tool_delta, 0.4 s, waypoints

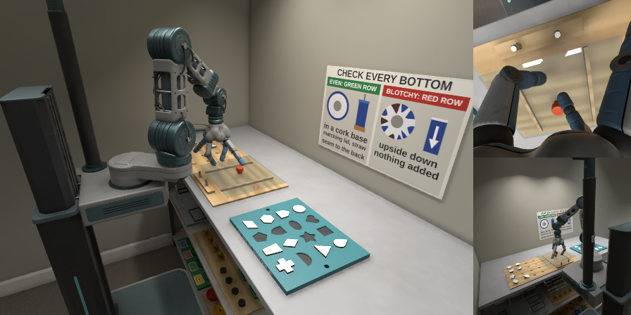R -84 458 1037, 1 100 -1, 58 1 81, 32, tips 0 -25 158, 124 0 138, 0 25 158, -124 0 138. Base. Camera 558, -1 40 92, 100 1 0

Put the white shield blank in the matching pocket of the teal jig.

R640557502500501530501t500500500i500500500m500501500r499500499
